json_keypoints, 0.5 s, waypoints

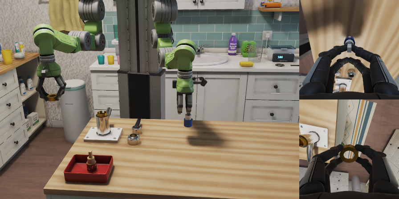R 554 -164 200, 0 -1 -100, 41 -91 0, 27, tips 19 -22 146, 18 21 146, -18 23 145, -18 -24 146. L 415 371 136, -1 0 -100, 95 30 -1, 3, tips 19 10 146, 18 -10 146, -18 -6 145, -18 4 145. Base. Camera 1562 591 633, -89 -29 -36, -30 95 -2
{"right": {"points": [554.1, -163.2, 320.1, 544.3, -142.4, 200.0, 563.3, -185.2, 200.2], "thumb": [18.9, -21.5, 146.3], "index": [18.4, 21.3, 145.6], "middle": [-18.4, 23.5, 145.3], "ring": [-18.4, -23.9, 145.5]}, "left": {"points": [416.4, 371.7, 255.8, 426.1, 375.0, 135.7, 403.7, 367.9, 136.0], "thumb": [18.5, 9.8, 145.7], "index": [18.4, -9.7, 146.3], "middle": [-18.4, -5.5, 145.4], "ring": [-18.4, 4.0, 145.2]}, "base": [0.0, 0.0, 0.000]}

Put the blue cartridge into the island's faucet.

{"right": {"points": [553.7, -163.4, 320.0, 546.9, -149.3, 199.9, 559.8, -178.5, 200.0], "thumb": [17.5, -9.9, 142.2], "index": [22.4, 3.4, 138.7], "middle": [-14.4, 4.5, 138.3], "ring": [-14.4, -4.8, 138.5]}, "left": {"points": [493.7, 259.4, 282.6, 499.0, 265.6, 162.5, 486.6, 249.9, 162.8], "thumb": [18.5, -13.0, 132.9], "index": [18.4, 24.1, 124.5], "middle": [-18.4, 25.0, 124.9], "ring": [-18.4, -26.2, 124.0]}, "base": [-0.1, 0.0, 0.000]}
